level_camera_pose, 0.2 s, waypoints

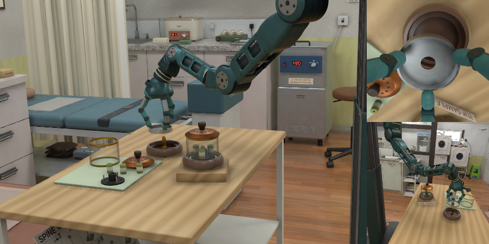R -98 472 1909, 0 100 0, 99 0 -12, 64, tips 0 -39 152, 37 21 153, -34 20 152. Base. Camera 1385, -1 24 97, 100 4 0
R476618727500600500599500488064t500500500i500500500m500500500 B500500500

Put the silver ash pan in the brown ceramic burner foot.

R479620730500600500599500488049t500509498i485492496m512493497
